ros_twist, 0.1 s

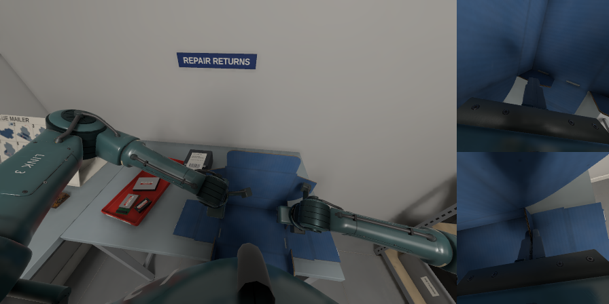R 399 -167 49, 42 0 -91, -2 -100 0, 2. L 412 68 89, 43 -3 -90, -90 3 -44, 0. Base. Head 7 40. Camera 112 11 579, 76 9 -64, 12 -99 0

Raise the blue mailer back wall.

right_twist: {linear: {x: 0.000, y: 0.000, z: 0.000}, angular: {x: 0.00, y: 0.00, z: 0.00}}
right_gripper: {position: 0.003}
left_twist: {linear: {x: -0.188, y: -0.122, z: 0.027}, angular: {x: -0.03, y: 0.38, z: 0.01}}
left_gripper: {position: 0.000}
cmd_vel: {linear: {x: 0.000, y: 0.000}, angular: {z: 0.00}}
head: {pan: 0.00, tilt: 0.00}
